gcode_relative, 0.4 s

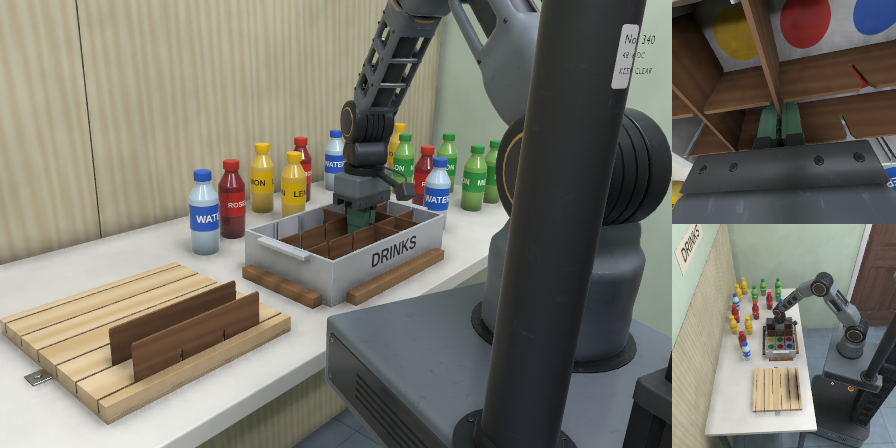R 517 -46 50, 0 1 -100, -36 93 1, 2. Base. Camera -290 445 388, 83 -45 -33, -47 -88 4

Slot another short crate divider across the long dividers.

G91 G1 X0.0 Y0.0 Z0.0 A0.0 B0.0 C0.0 S14.2
